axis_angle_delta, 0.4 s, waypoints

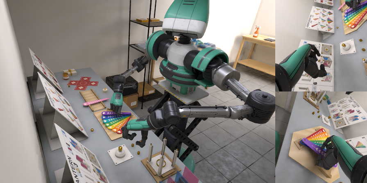R 374 -132 28, 12 1 -99, 47 88 6, 13, tips 17 27 107, 17 65 108, 7 45 62, -10 43 56, -22 42 51. L 513 279 202, 30 4 -95, -49 86 -12, 19, tips 16 -23 106, 17 -71 108, 7 -43 74, -10 -40 66, -22 -39 59. Base. Camera 800 743 747, -47 -73 -49, -86 51 6

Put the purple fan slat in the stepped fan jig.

right position: -0.2 -0.2 -0.3; rotation: -0.02 0.97 0.24 0.9; gripper: 0.0; thumb: 0.0 1.0 -0.5; index: 0.2 -1.1 -0.6; middle: 0.0 0.0 0.0; ring: 0.1 -0.1 0.1; little: 0.1 -0.1 0.1
left position: 0.0 0.0 0.0; rotation: 0.78 0.11 -0.62 0.3; gripper: 2.0; index: 0.0 -0.1 0.0; middle: 0.0 0.0 -0.1; ring: 0.0 0.0 0.0; little: 0.0 0.0 0.0
base: 0.0 0.0 -0.1
